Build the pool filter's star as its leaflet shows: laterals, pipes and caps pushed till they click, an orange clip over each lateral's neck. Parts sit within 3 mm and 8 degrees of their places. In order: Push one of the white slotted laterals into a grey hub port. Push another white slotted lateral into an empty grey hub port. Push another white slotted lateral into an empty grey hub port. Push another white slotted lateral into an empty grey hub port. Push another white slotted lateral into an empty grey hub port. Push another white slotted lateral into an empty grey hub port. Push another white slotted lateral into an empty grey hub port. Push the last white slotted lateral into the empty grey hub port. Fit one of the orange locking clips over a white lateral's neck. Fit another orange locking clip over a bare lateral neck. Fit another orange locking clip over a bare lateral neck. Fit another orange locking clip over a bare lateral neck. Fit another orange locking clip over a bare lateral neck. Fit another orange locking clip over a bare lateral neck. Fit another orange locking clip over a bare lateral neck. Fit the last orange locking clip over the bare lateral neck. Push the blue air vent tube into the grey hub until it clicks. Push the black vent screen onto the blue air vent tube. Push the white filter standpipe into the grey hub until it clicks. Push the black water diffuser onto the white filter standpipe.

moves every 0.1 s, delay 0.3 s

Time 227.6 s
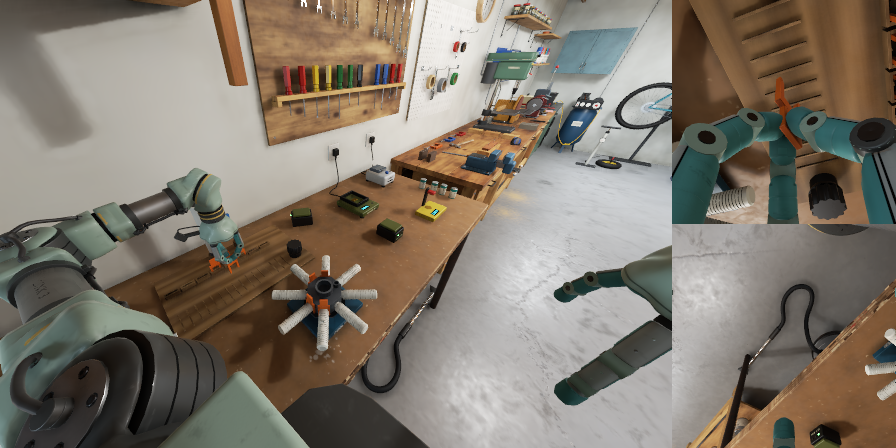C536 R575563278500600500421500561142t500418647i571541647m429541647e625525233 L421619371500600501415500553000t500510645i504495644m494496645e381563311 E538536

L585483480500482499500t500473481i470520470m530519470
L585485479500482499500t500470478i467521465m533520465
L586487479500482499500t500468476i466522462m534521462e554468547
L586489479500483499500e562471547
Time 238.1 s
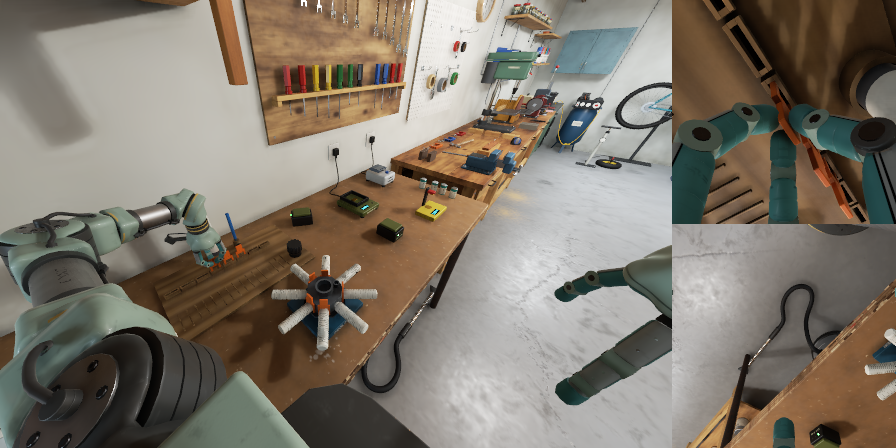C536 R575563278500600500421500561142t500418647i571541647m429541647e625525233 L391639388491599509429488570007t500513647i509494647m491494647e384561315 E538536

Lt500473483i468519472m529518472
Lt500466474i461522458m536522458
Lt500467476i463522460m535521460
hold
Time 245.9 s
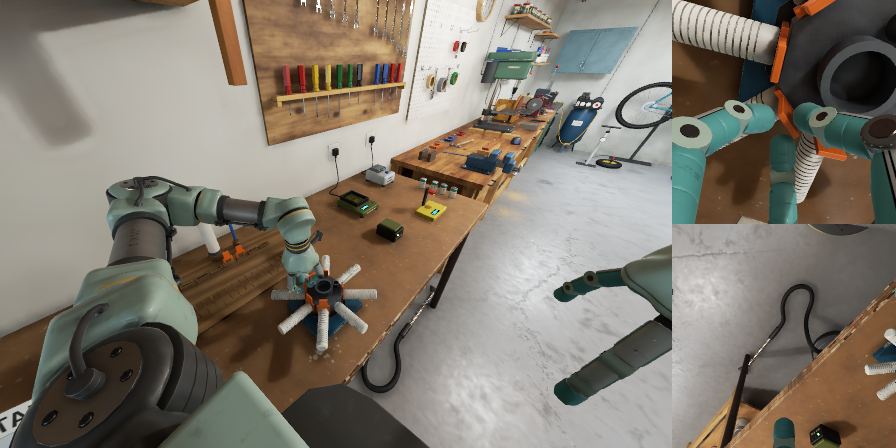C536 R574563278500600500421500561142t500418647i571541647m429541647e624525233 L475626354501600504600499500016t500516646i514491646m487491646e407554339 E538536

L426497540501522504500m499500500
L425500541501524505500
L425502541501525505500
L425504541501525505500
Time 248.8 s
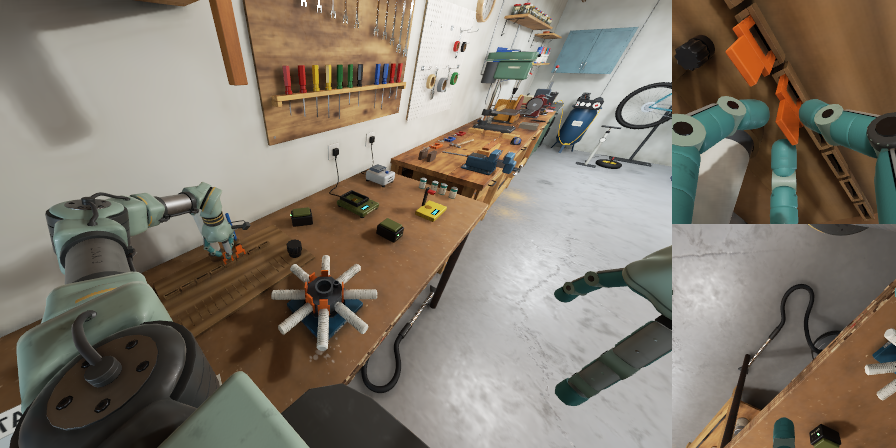C536 R575563278500600500421500561142t500418647i571541647m429541647e625525233 L398639397491599508572512431024t500520646i517490646m483490647e392558326 E538536

Lt500496500i496502500m505503500
Lt500496500i496502500m505503500
Lt500496500i496502500m505503500
Lt500496500i496503500m505503499
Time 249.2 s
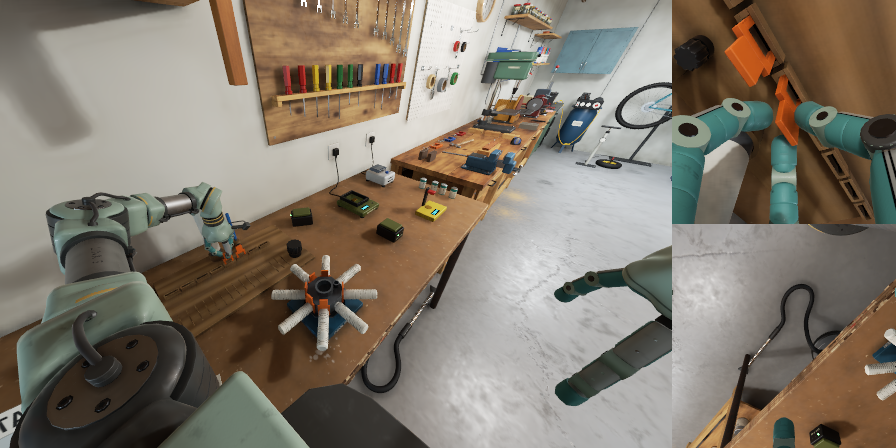C536 R575563278500600500421500561142t500418647i571541647m429541647e625525233 L398639397491599508572512431016t500516646i514492646m487492647e392558326 E538536

Lt500501500i496503500m501501499
Lt500501500i496503500
Li495503500
Lt500498499i498502499m501501499
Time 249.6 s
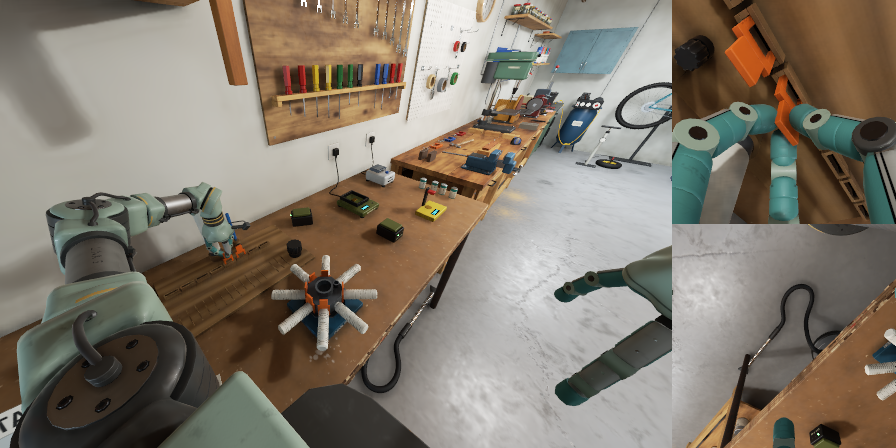C536 R575563278500600500421500561142t500418647i571541647m429541647e625525233 L398639397491599508572512431007t500513647i510493647m491494647e392558326 E538536

Lt500485493i483510488m517510489
Lt500473483i470518472m531518474
Lt500466475i463522458m537522460
hold
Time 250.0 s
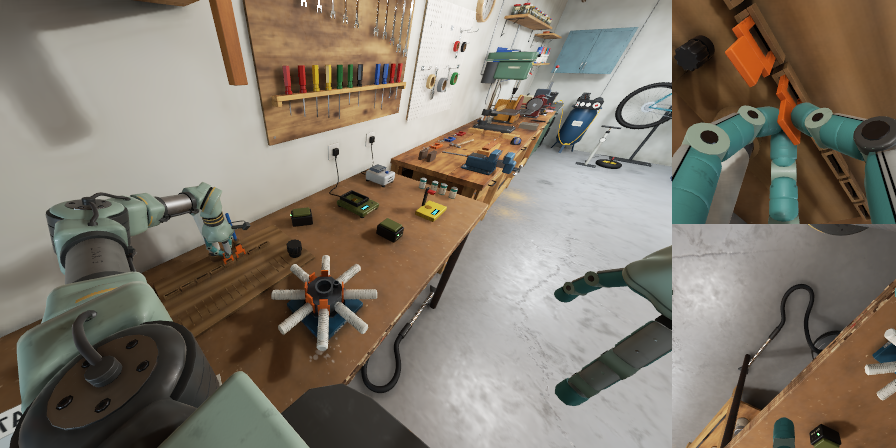C536 R575563278500600500421500561142t500418647i571541647m429541647e625525233 L398639397491599508572512431006t500514647i507495648m491495646e392558326 E538536

hold
L500484499m535521462
L501470498i464522460
L508457495
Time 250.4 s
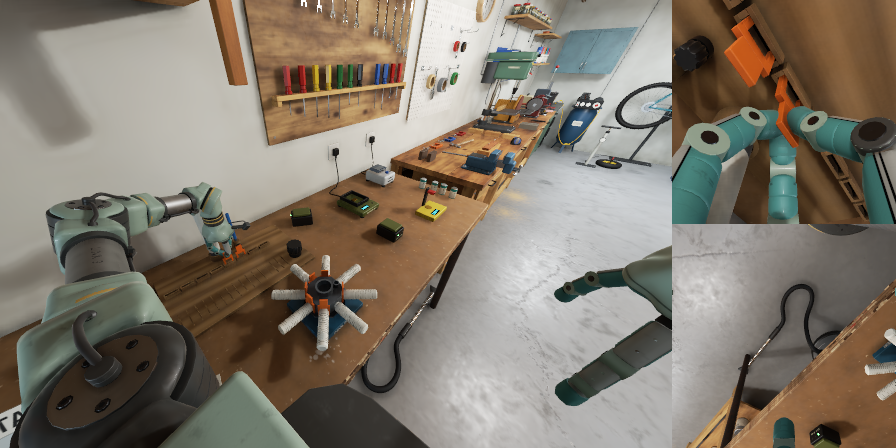C536 R575563278500600500421500561142t500418647i571541647m429541647e625525233 L398639397491599508572512431000t500510645i505496645m495496644e392558326 E538536

L517453489
L537455479
L553459470500500499500
L567465463
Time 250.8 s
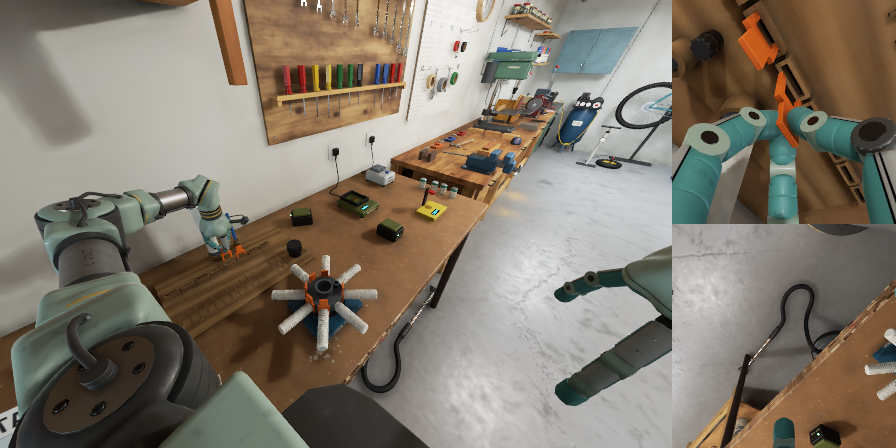C536 R575563278500600500421500561142t500418647i571541647m429541647e625525233 L399631397491599508572512431000t500510645i505496645m495496644e391557324 E538536

L574470459499499499500
L577475458
L579478457498499499500
L579480457
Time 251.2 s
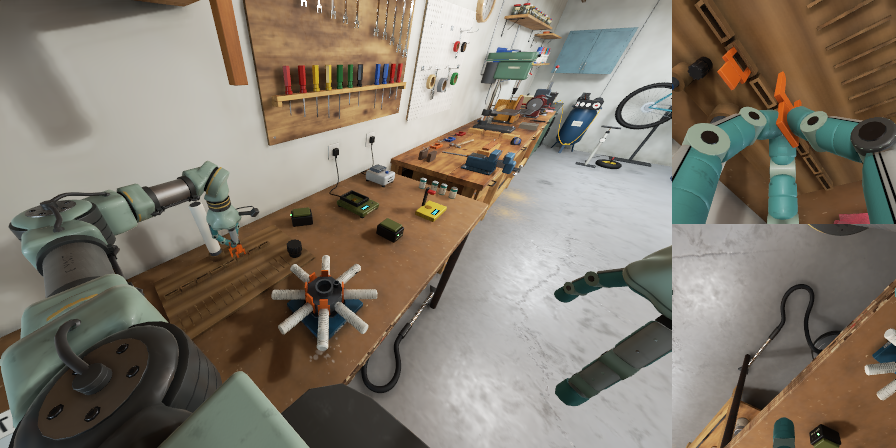C536 R575563278500600500421500561142t500418647i571541647m429541647e625525233 L414620389492599508572512431000t500510645i505496645m495496644e388556321 E538536

L579482456499500498500
L579484456499500498500
Re500501501 L579486455e534493532
L580489455498499498500e543491537
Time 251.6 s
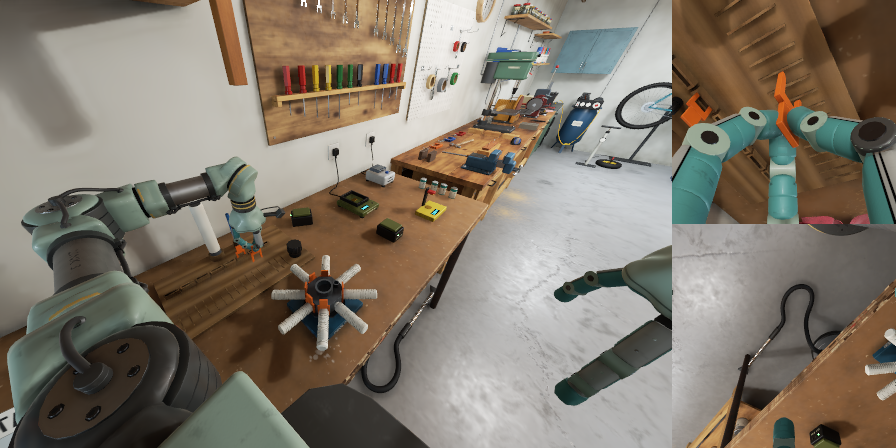C536 R575563278500600500421500561142t500418647i571541647m429541647e624525233 L438613377492599507572511432000t500510645i505496645m495496644e390555324 E538536

L580491456
L580494456499499498500
L579498456
L577504457499500498500
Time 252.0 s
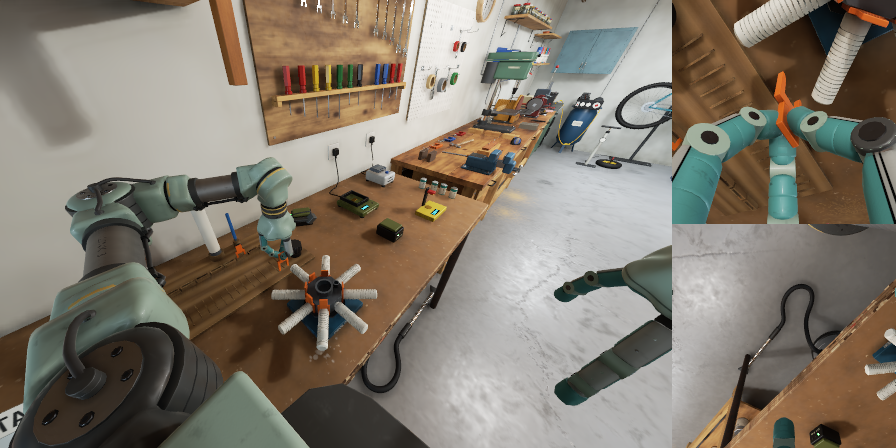C536 R574563278500600500421500561142t500418647i571541647m429541647e624525233 L462610364494600506573509432000t500510645i505496645m495496644e399554333 E538536

L572511459
L558520467
L541527475499499499500
L524530485
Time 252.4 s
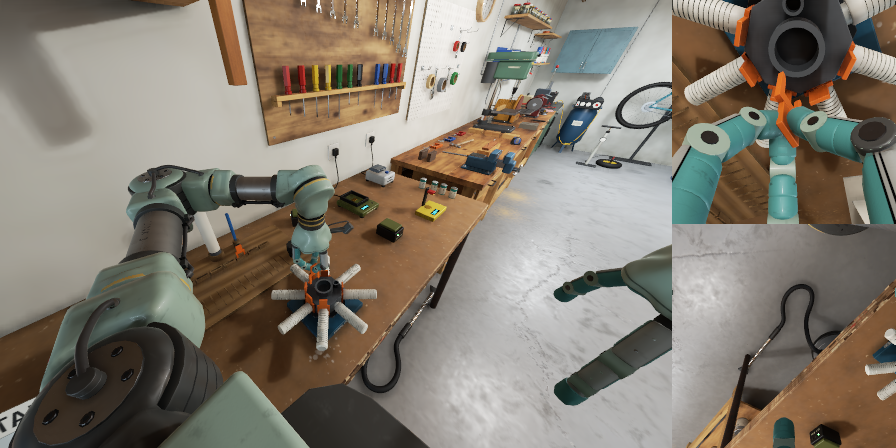C536 R574563278500600500421500561142t500418647i571541647m429541647e624525233 L486609352495600505573507432000t500510645i505496645m495496644e416552345 E538536

L511529492
L504521496500500499500
hold
hold
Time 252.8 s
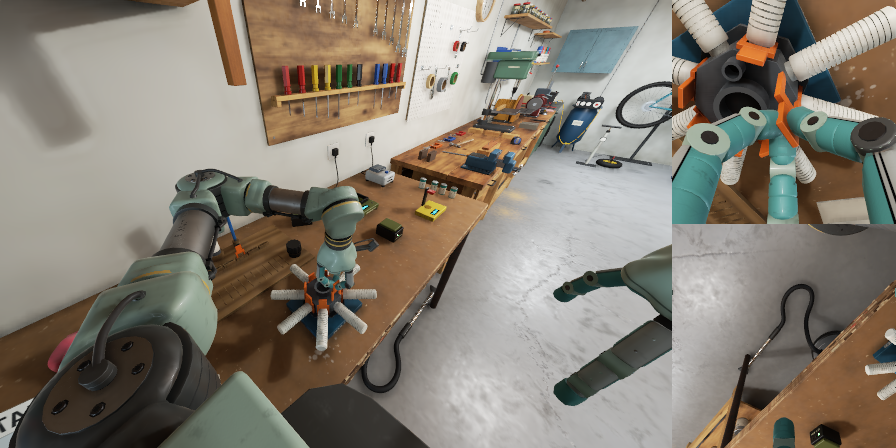C536 R574563278500600500421500561142t500418647i571541647m429541647e624525233 L498617345495600504573506432000t500510645i505496645m495496644e431556351 E538536

hold
L500499499
hold
hold
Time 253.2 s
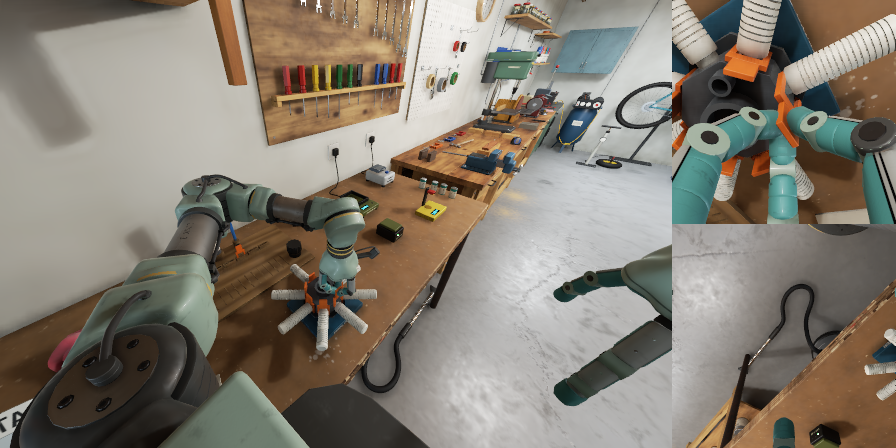C536 R574563278500600500421500561142t500418647i571541647m429541647e624525233 L499622345496600504573506432000t500510645i505496645m495496644e432559351 E538536

hold
L499499499
hold
L499499499
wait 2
L499499500
L498501501499501500500
L497503502499502500500
L497505501
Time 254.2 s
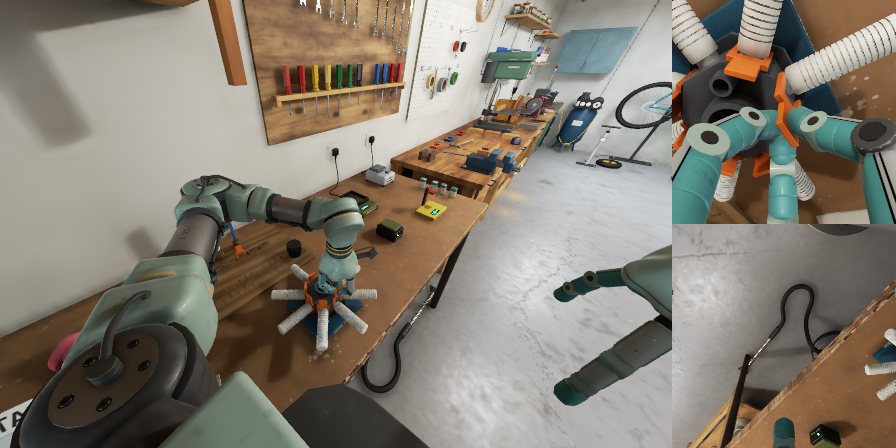C536 R574563278500600500421500561142t500418647i571541647m429541647e624525233 L499622345496600504573506432000t500510645i505496645m495496644e432559351 E538536

L498506500
L499506499
L499506499
L500507499
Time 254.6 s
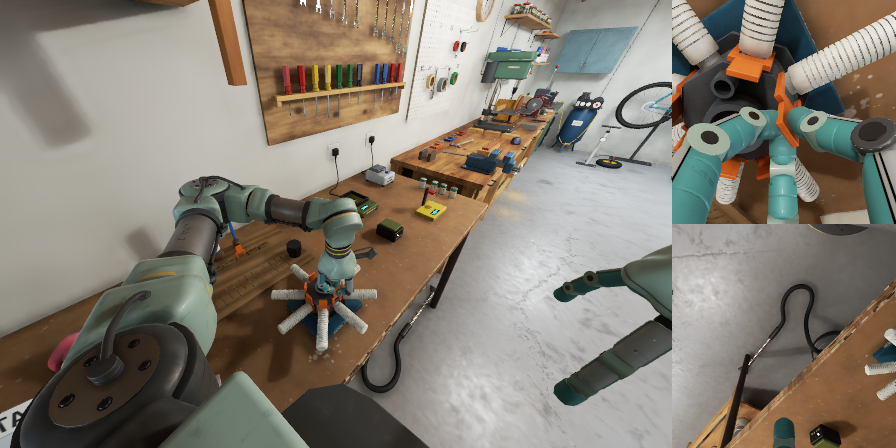C536 R574563278500600500421500561142t500418647i571541647m429541647e624525233 L498623346496600504572505431000t500510645i505496645m495496644e431559351 E538536

L500507499
L500507499
L500507499
L500507498
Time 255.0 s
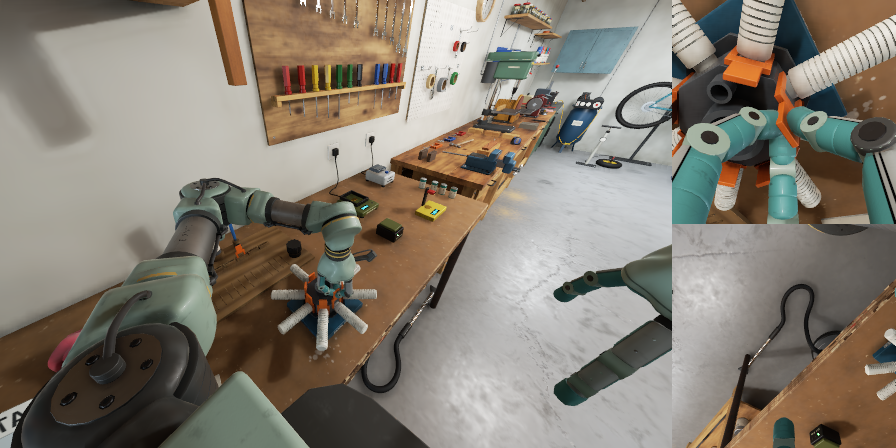C536 R574563278500600500421500561142t500418647i571541647m429541647e624525234 L498626346496600503572505431000t500510645i505496645m495496644e430560351 E538536

L499507498
L499507498
L499507499
L500506499
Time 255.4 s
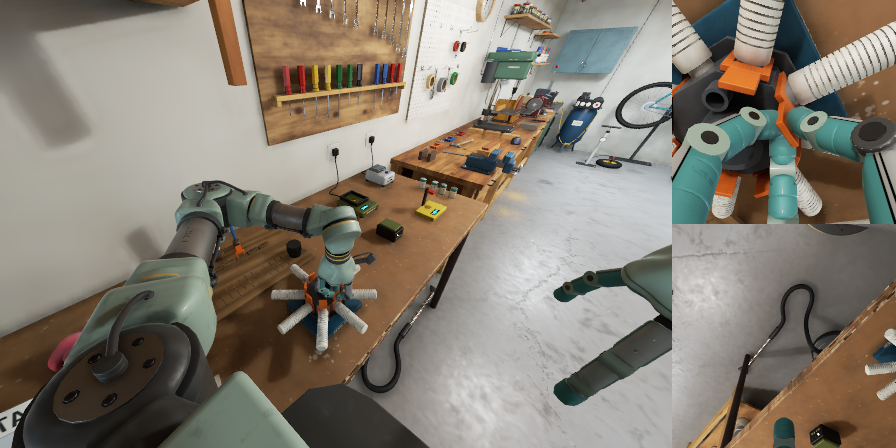C536 R574563278500600500421500561142t500418647i571541647m429541647e624525234 L498628346496600503572505431000t500510645i505496645m495496644e431562351 E538536

L500505499
hold
hold
hold
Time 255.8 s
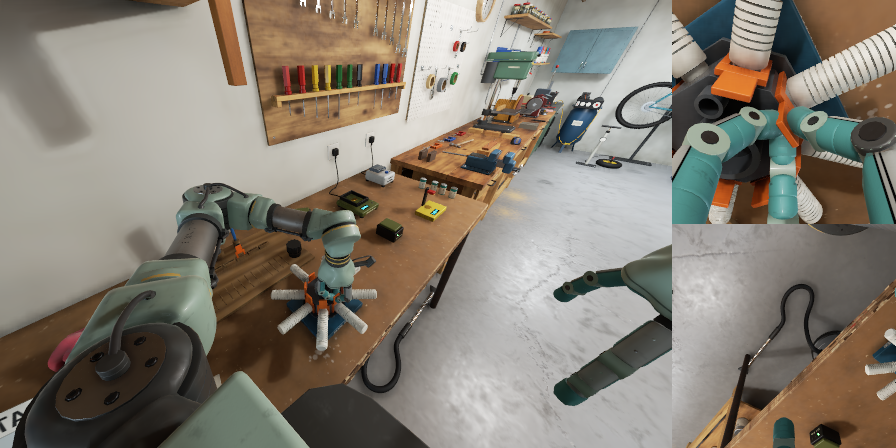C536 R574563278500600500421500561142t500418647i571541647m429541647e624525234 L498630346496600503572505431000t500510645i505496645m495496644e431563351 E538536

L500499499
hold
hold
hold
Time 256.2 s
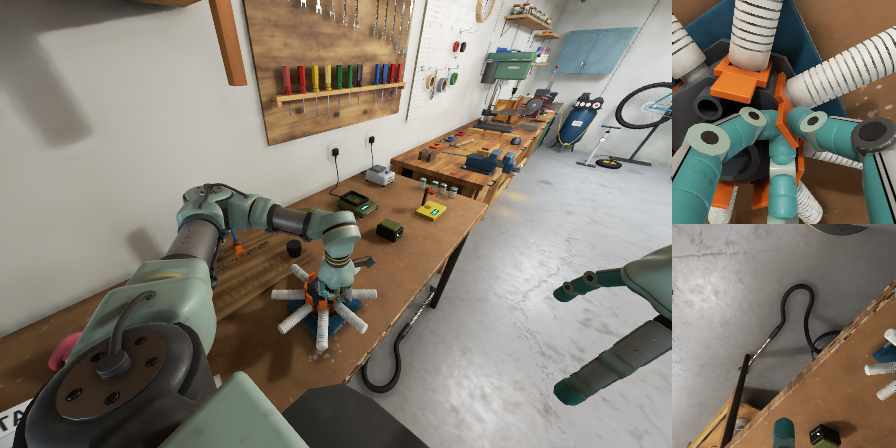C536 R574563278500600500421500561142t500418647i571541647m429541647e624525234 L498631346496600504572505431000t500510645i505496645m495496644e431563351 E538536

hold
hold
hold
Le503491502
Le505483503
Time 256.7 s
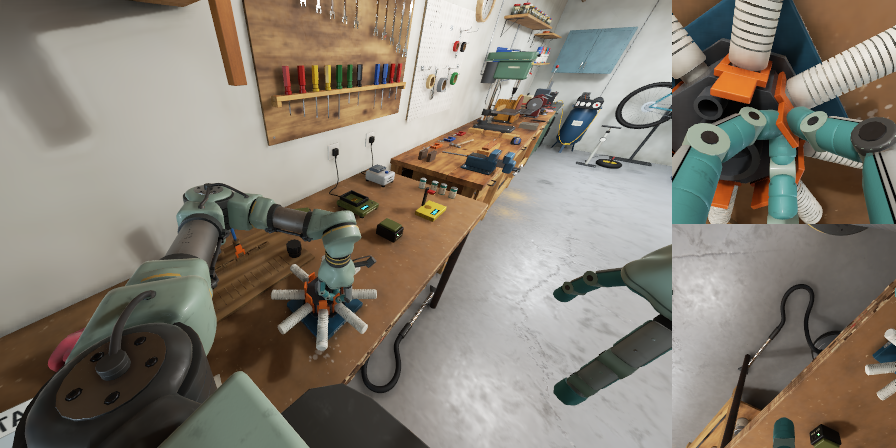C536 R574563278500600500421500561142t500418647i571541647m429541647e624525234 L498630346496600503572505431000t500510645i505496645m495496644e431563351 E538536

Le507478503
Le507475504
Re501500501 Le509473503
Le510472502
L499499499e510469502
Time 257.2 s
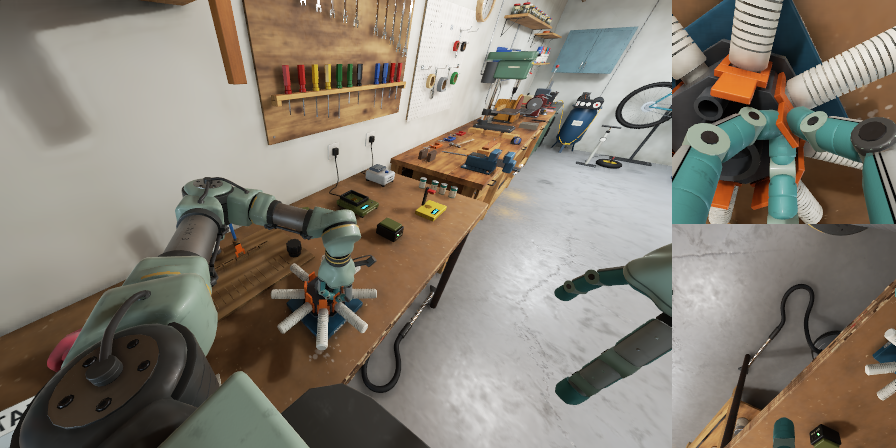C536 R574562278500600500421500561142t500418647i571541647m429541647e624525234 L498630346496600504572505431000t500510645i505496645m495496644e431559351 E538536

Le513470501
Le513470501
hold
hold
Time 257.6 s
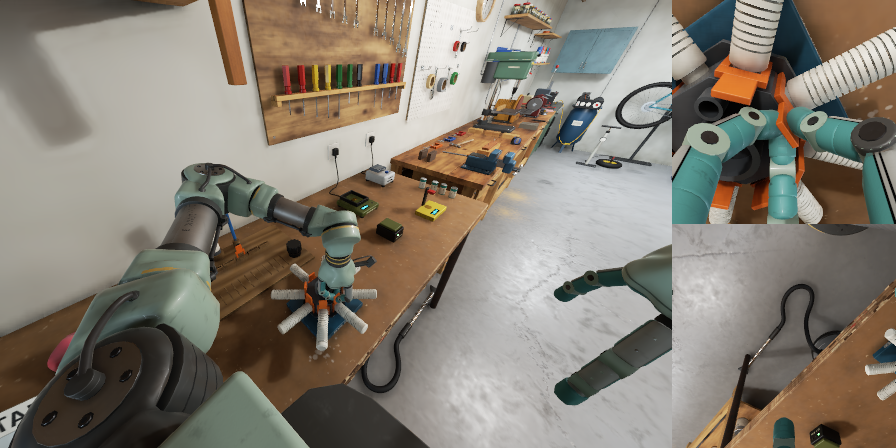C536 R574562278500600500421500561142t500418647i571541647m429541647e624525234 L498630346496600504572505431000t500510645i505496645m495496644e433551352 E538536

hold
hold
hold
Lt500474482i469519469m530518471
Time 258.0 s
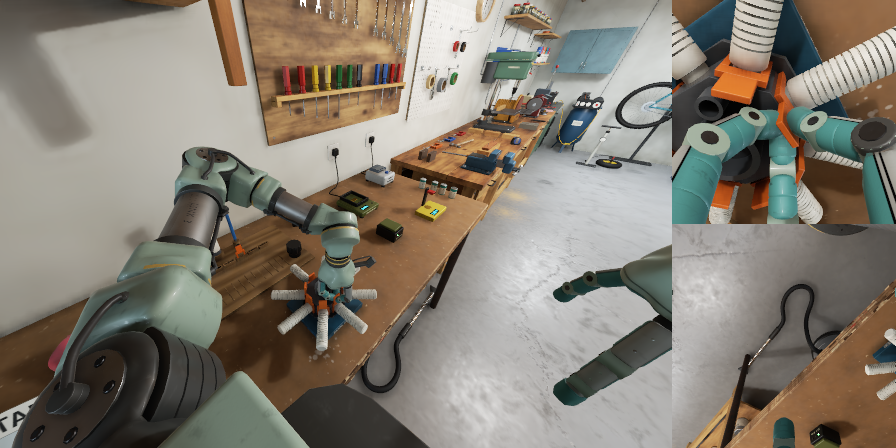C536 R574563278500600500421500561142t500418647i571541647m429541647e624526234 L498631346496600504572505431000t500510645i505496645m495496644e436544352 E538536

Lt500489494i486508490m513508491
Lt500501500i501500500m499500500
Lt500502500i501499500m499499500
Lt500502500i502499500m498499500
Lt500503499i503499499m497499499
hold
Lt500502500m498499500
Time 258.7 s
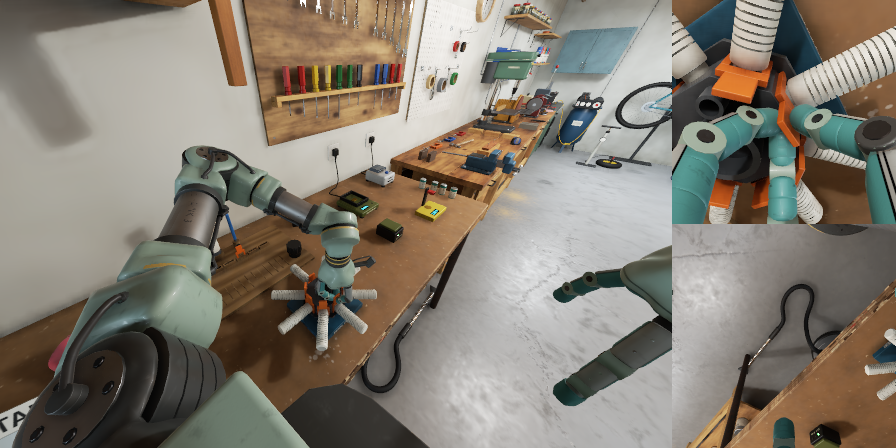C536 R574563278500600500421500561142t500418647i571541647m429541647e624526234 L498631346496600504572505431005t500513646i507495646m493495645e436544352 E538536

L500497499i504497501m496498501
L500488498t500500501i505497501m496498502
L500477498t500500501m496498502e499484497
L500468498m497499501e498480496
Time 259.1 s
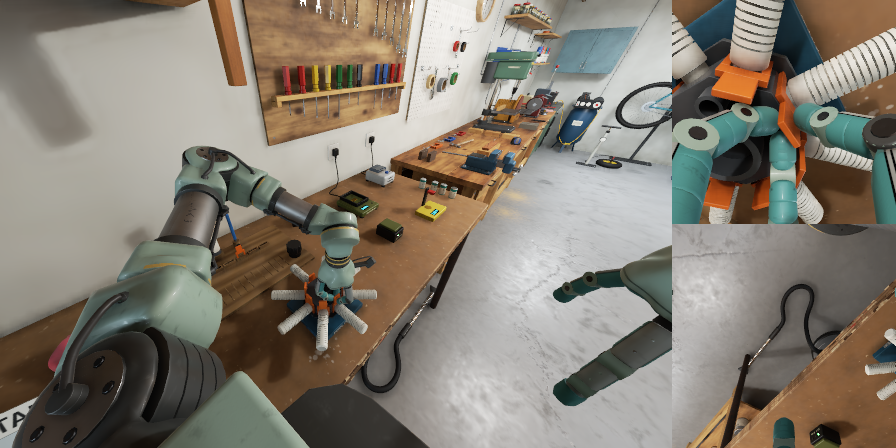C536 R574563278500600500421500561142t500418647i571541647m429541647e624526234 L498631346496600503572505431010t500516645i509494645m491494645e436544352 E538536

L500464499
L500471499t500501500
L500481499i501500500m499500500
hold
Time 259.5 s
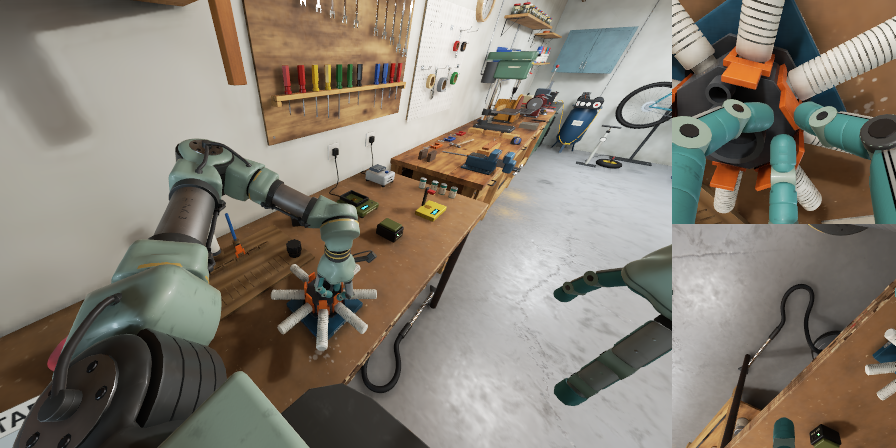C536 R574563278500600500421500561142t500418647i571541647m429541647e624525233 L498625346496600503572505431016t500516646i514491646m487492646e435540351 E538536

hold
hold
hold
hold
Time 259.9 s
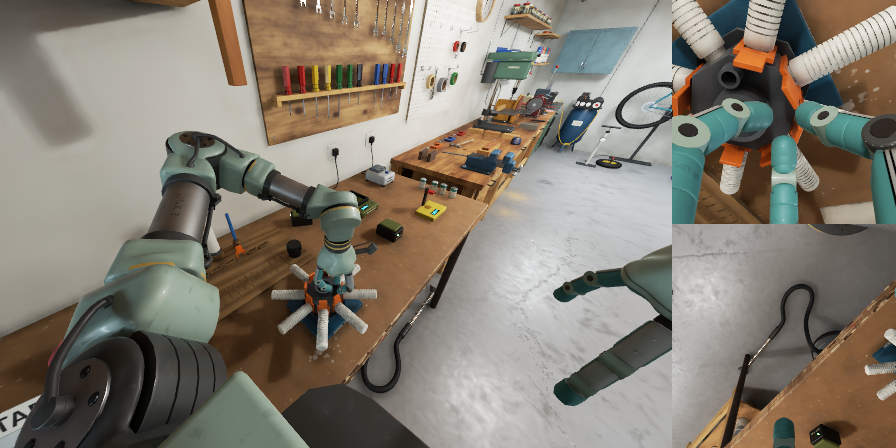C536 R574563278500600500421500561142t500418647i571541647m429541647e624525234 L498619346496600504572505431018t500517646i515491646m486492646e434537350 E538536

B506501495
B518502485
B530503474
B538503467
B539503467
B533503472
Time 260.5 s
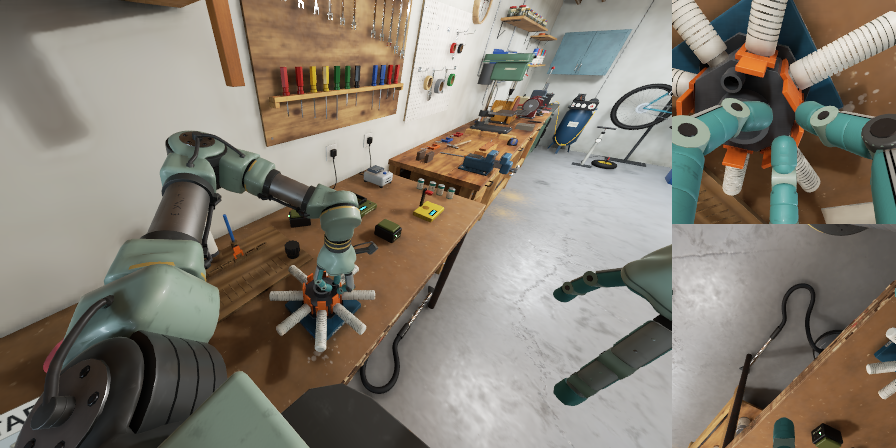C536 R575563278500600500421500561142t500418647i571541647m429541647e625526236 L498619347497600504572505431018t500517646i515491646m486492646e436537352 E538536

B520502482
hold
hold
hold
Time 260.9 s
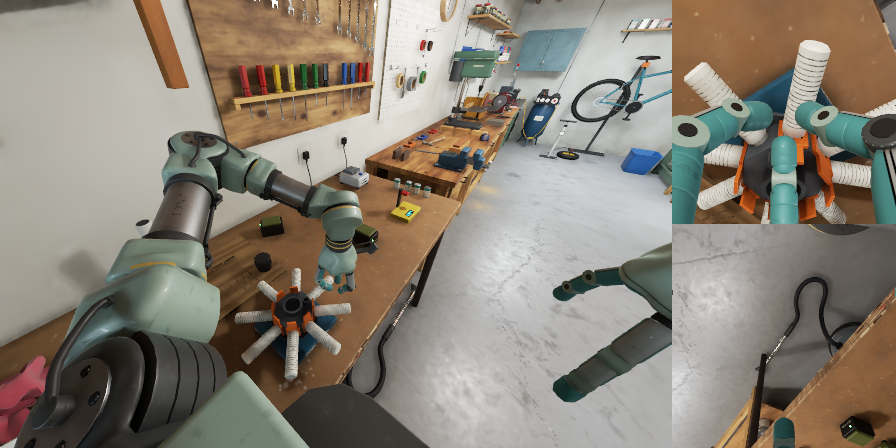C536 R574564278499600499421500561142t500418647i571541647m429541647e623526232 L498620346496600503572505431018t500517646i515491646m486492646e433536348 E538536

hold
hold
hold
hold
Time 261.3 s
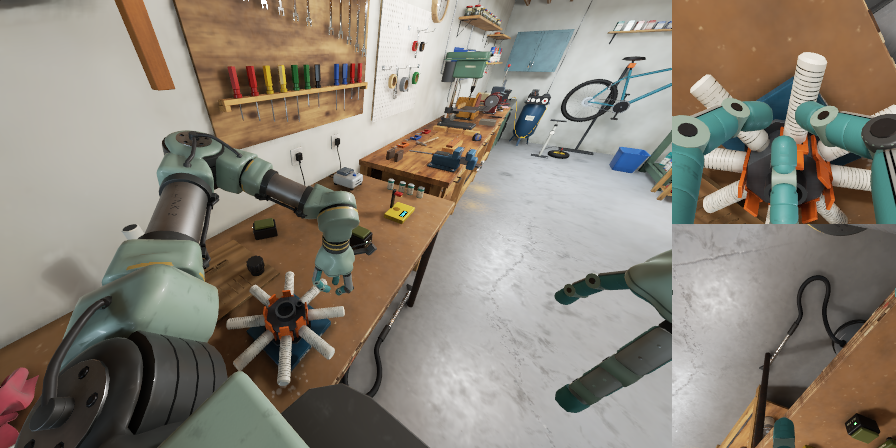C536 R573562277500600500421500561142t500418647i571541647m429541647e624525234 L497618345497600504572505431018t500517646i515491646m486492646e434536351 E538536

hold
hold
hold
hold
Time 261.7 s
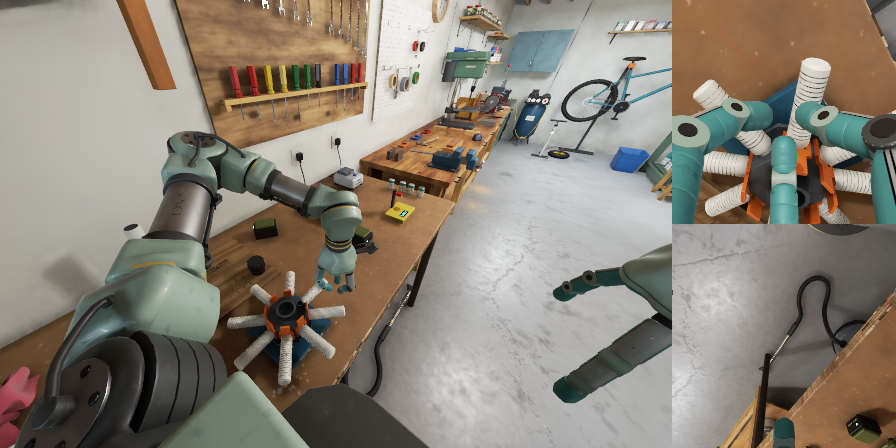C536 R574563278500600499421500561142t500418647i571541647m429541647e623526233 L498620346496600503572505431018t500517646i515491646m486492646e434537350 E538536

hold
hold
hold
L486494502t500503500i503499500m497498500
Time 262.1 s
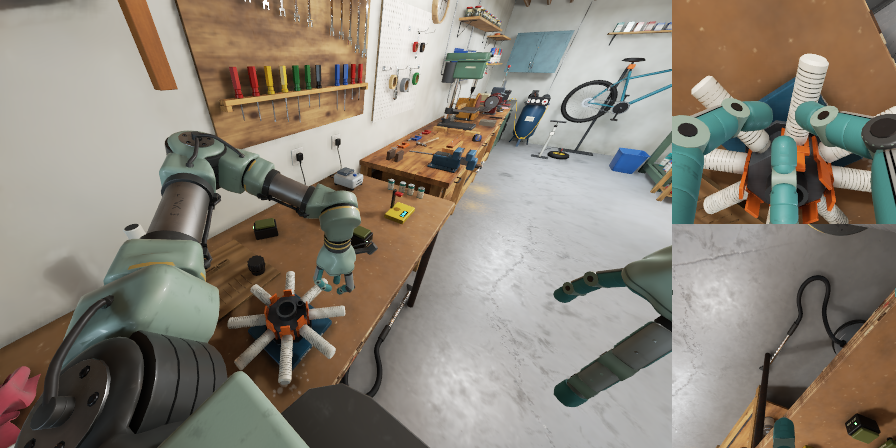C536 R574563278500600500421500561142t500418647i571541647m429541647e624525234 L498619346496600504572505431018t500517646i515491646m486492646e434537351 E538536

L470490506e466506490
L448489512501499500500e442512481
L433491516e429525473
L422495519501498501500e423530465
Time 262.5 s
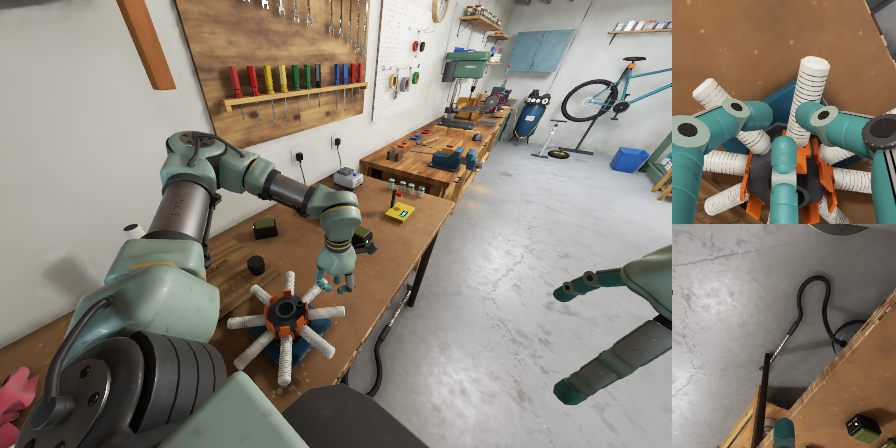C536 R574563278500600500421500561142t500418647i571541647m429541647e624525233 L497619346496600503572505431019t500518646i515491646m485491646e433536350 E538536

L418499520e425537459
L416502521501497502500
L416503521
L416504521501497502500
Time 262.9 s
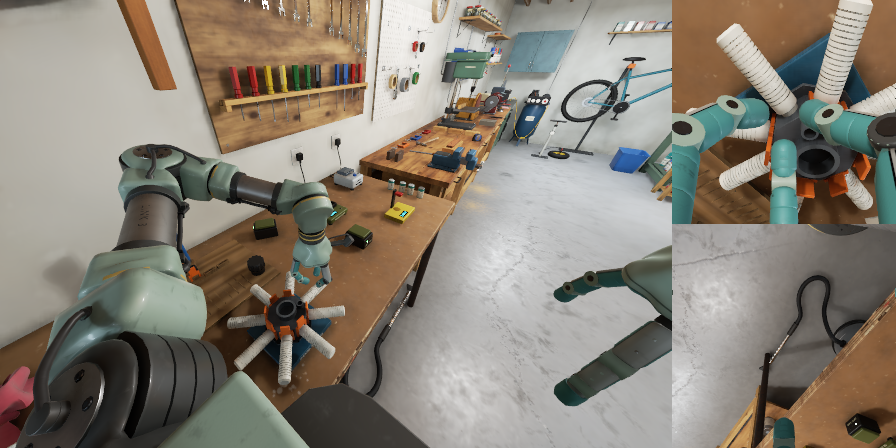C536 R574563278500600500421500561142t500418647i571541647m429541647e624525234 L481616351496600504573505432024t500520646i518490646m483490646e414542343 E538536

L416505520501498502500
L416506520502498502500
L415507520502498503500
L415508520502498503500e475522460
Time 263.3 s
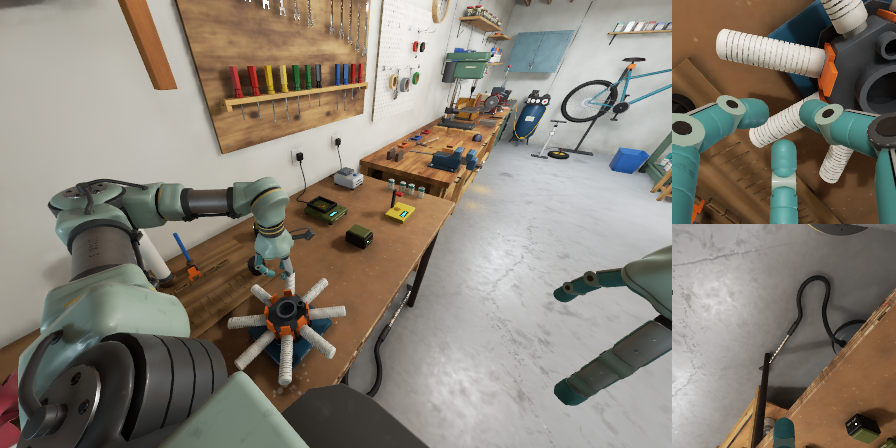C536 R574563278500600500421500561142t500418647i571541647m429541647e624526233 L456617357495600505574506434024t500520646i518490646m483490646e393554328 E538536

L415508521501497503500e480517465
L416508521e484513470
L416508521501498502500e488508476
L417509521502498502500e491506481
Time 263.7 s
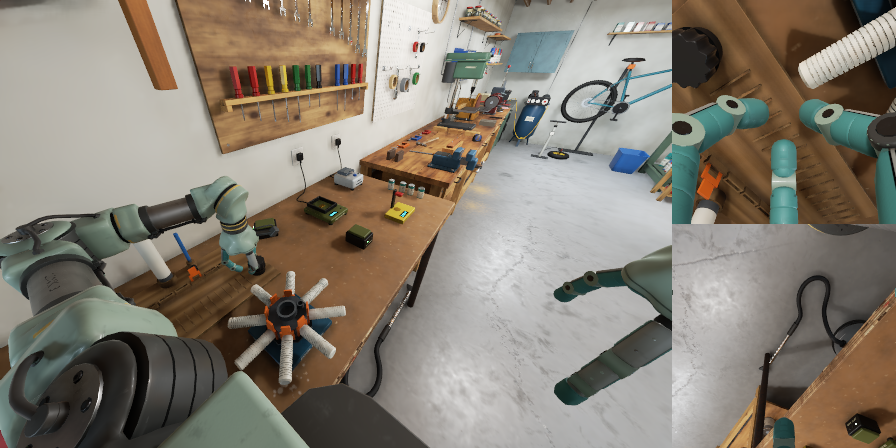C536 R575563278500600500421500561142t500418647i571541647m429541647e625526234 L431620364494600506576509435024t500520646i518490646m483490646e382563313 E538536

L418510520502498502500e494504487
L423511518e497503493
L431512516501498502500e500501499
L445514512e501498502
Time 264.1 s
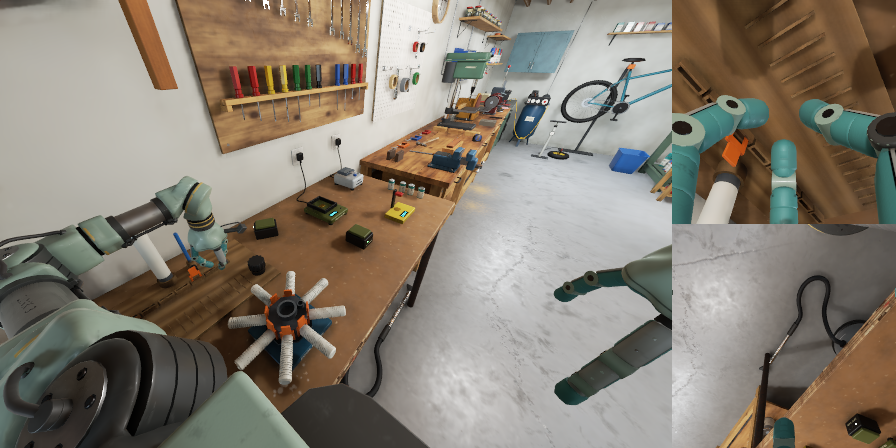C536 R575563278500600500421500561142t500418647i571541647m429541647e625526234 L405623371492600506577510437024t500520646i518490646m483490646e378566304 E538536

L460516509e502496504
L476513505e502496505
hold
hold
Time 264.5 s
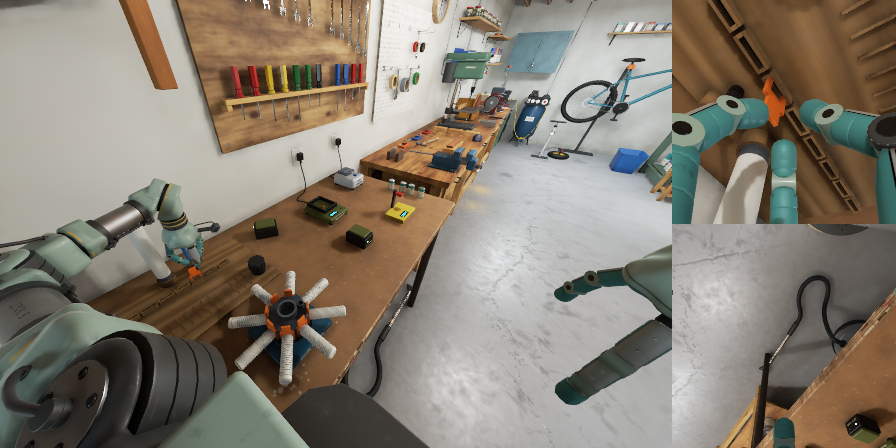C536 R575563278500600500421500561142t500418647i571541647m429541647e625526234 L384627376491599507578511439024t500520646i518490646m483490646e377567302 E538536

hold
hold
hold
hold
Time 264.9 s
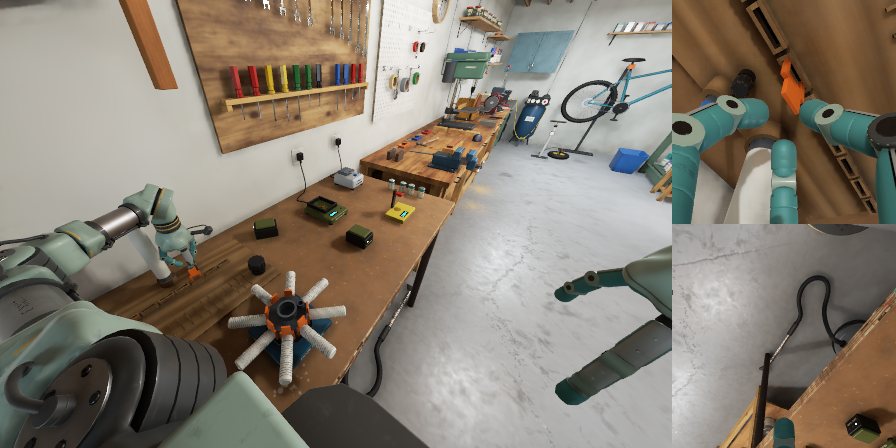C536 R575563278500600500421500561142t500418647i571541647m429541647e625526233 L377631378490599507579512439024t500520646i518490646m483490646e377566303 E538536

L501498498
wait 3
L500504498
L500510498
L500516498501500499500
L500518498
L500516498
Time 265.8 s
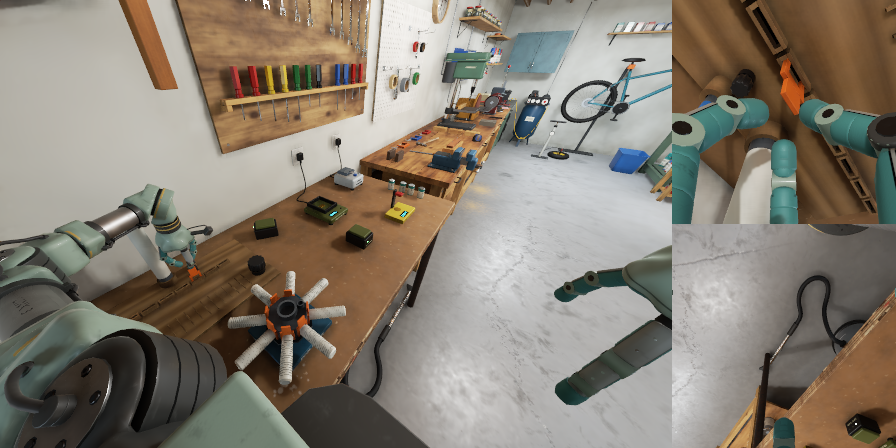C536 R575563278500600500421500561142t500418647i571541647m429541647e625526233 L378631377490599507579512439024t500520646i518490646m483490646e377566303 E538536

L500513498
hold
L500503499
hold
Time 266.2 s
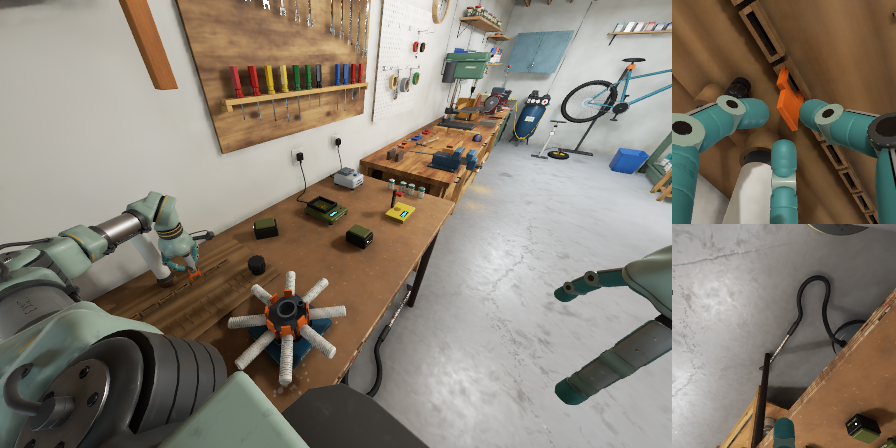C536 R575563278500600500421500561142t500418647i571541647m429541647e625526233 L377636377491599508579512439024t500520646i518490646m483490646e377567303 E538536

Lt500496500i497502500m503502500
Li496502500m504502500
Lt500496500m504502500
Lt500496500i496502500m504502500
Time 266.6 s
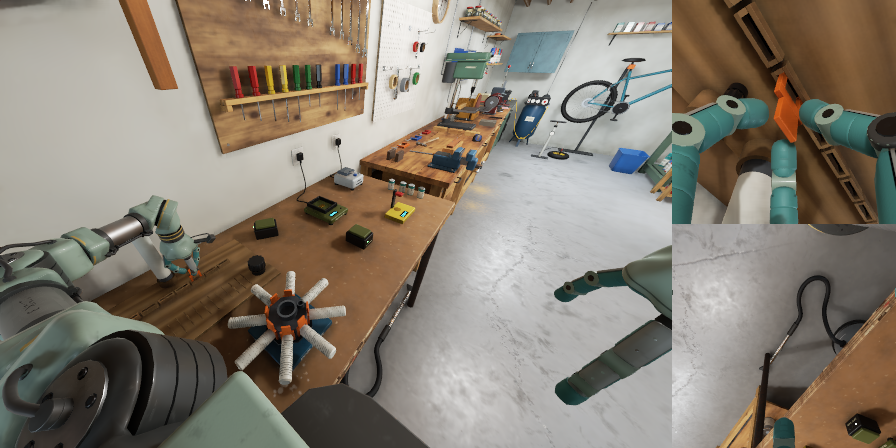C536 R575563278500600500421500561142t500418647i571541647m429541647e625526233 L377639377491599508579512439024t500520646i518490646m483490646e378568303 E538536

Lt500496500i496502500m504502500
Lt500496500i496502500m504503500
Lt500496500i496502500m504503500
Li496502500m504503500
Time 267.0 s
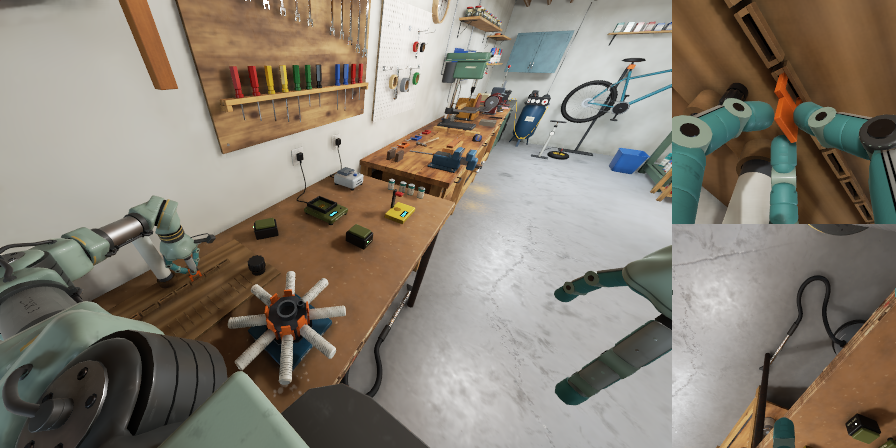C536 R575563278500600500421500561142t500418647i571541647m429541647e625526233 L377639377491599508579512439015t500515646i514492646m487492646e378568303 E538536

Lt500499500i499501500m501501500
Lt500487492i484510489m517510488
Lt500474483i471518474m531518473
Lt500467474i464522460m537522459
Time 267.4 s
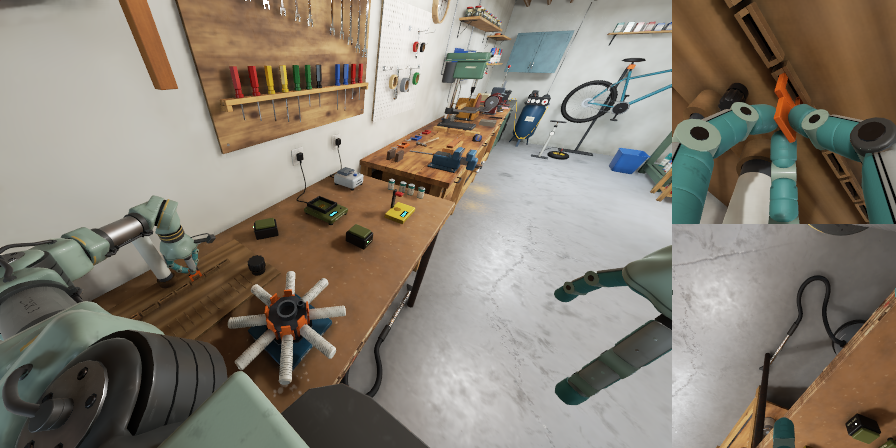C536 R575563278500600500421500561142t500418647i571541647m429541647e625526233 L377638377491599508579512439008t500512647i510494647m490494647e378568303 E538536

Li466521463m534522463
Lt500473481i470519471m529519471
Lt500478486i475516478m525517478
hold
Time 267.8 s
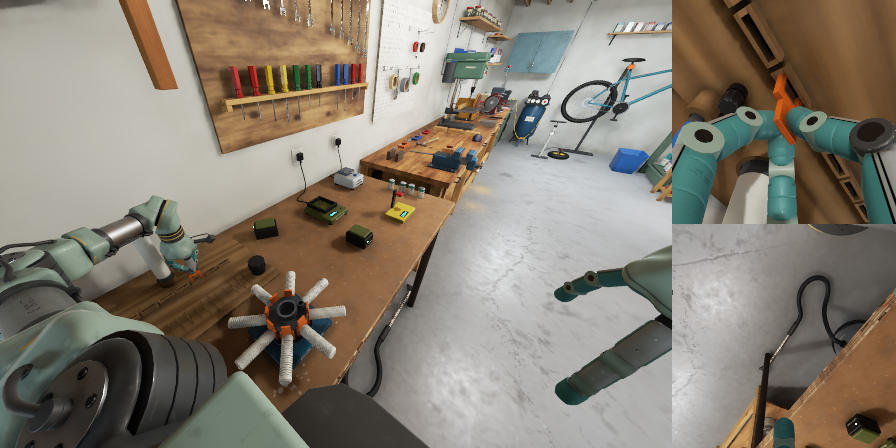C536 R575563278500600500421500561142t500418647i571541647m429541647e625526233 L377639377491599508579512439000t500510645i505495644m495495644e378568303 E538536

hold
L500484498
L502470498e499494501
L513462497500501500500e499493500
L527462495500504500500
L550468494499514500500t500477485
